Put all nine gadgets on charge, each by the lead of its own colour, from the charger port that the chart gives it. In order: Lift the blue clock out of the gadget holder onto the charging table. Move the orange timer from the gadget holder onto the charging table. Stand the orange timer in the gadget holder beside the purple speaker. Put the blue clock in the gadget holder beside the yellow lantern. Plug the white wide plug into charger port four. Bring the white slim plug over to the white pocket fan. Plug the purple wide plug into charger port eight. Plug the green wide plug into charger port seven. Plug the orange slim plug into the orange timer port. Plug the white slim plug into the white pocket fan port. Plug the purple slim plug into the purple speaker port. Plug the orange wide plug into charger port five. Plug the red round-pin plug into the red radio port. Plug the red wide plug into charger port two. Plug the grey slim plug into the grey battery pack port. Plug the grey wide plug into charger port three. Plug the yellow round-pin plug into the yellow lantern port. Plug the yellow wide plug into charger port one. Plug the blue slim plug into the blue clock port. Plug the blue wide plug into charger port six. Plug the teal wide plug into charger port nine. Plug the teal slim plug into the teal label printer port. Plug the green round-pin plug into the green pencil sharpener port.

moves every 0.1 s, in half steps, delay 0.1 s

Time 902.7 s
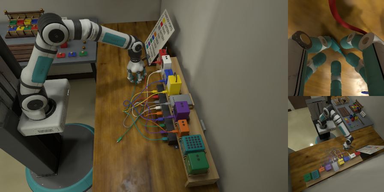C552 R490716461502600496479496402033t500475647i524493647m514520647r486520647l477492646e412604418

R494502486500502500500
R496506488500504500500
R498510494
R498510498
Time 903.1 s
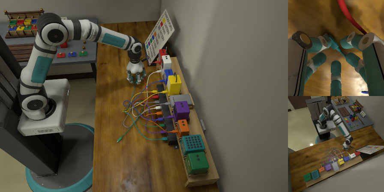C552 R490718459502600496478496403033t500475647i524493647m514520647r486520647l477492646e412604417

R498508498
R498508498
R498508498
hold
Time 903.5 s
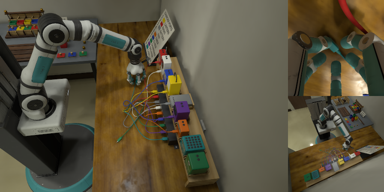C552 R490719459502600496477497403033t500476646i524493647m514520647r486520647l477492646e412605418

hold
R498506496
Rt500498501
hold
R498506498t500497501
Rt500497502
Rt500496502
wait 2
R498506500t500495503
Rt500494503
